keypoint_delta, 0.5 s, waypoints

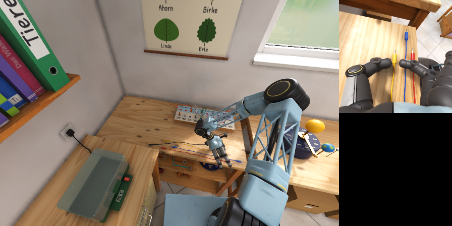R 396 908 489, 67 69 -26, -21 -16 -96, 17, tips 0 -21 158, 30 124 157, 0 19 160, -30 123 158. Base. Camera 933, 0 72 70, 100 0 0

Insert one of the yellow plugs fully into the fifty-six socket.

R509517496499499496501501505t500500500i500499501m500500500r500503498 B500500500
